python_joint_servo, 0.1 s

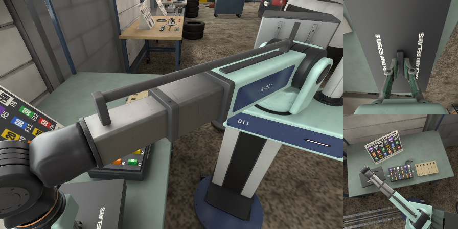R joints 30 90 101 101 0 -90 119, 626 -326 112, 0 0 -100, -52 85 0, 15. Torso joints 709. Base. Camera 646 -88 537, -71 -35 -62, -44 90 0
arm.servo_j([0.516, 1.573, 0.101, 0.101, 0.002, -1.572, 2.078])
arm.gripper.move(0.015)
torso.move(0.709)
base.move(0.000, 0.000, 0.000)

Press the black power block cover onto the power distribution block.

arm.servo_j([0.606, 1.633, 0.080, 0.080, 0.002, -1.632, 2.023])
arm.gripper.move(0.000)
